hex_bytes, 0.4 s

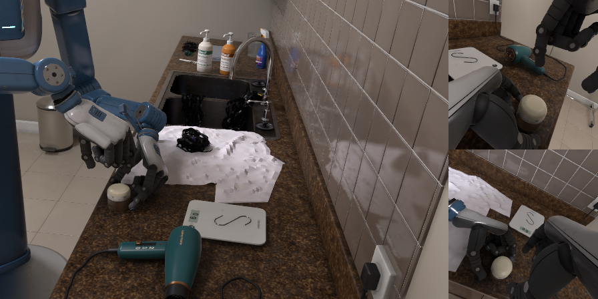R -242 574 1059, 0 98 18, 100 2 -8, 47, tips 21 19 177, 21 113 178, 8 62 105, -14 57 94, -31 56 84. L -215 696 1103, -49 68 -55, -74 1 67, 52, tips 22 -16 177, 22 -117 178, 9 -62 105, -14 -57 94, -31 -55 84. Camera 721, 4 43 90, 99 -10 0

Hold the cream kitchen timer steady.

85B82491780F82775AA9380480E8008008008008008008008008008008008008007FC80083E8008008009DE800800800800800800800800800800800800800800800
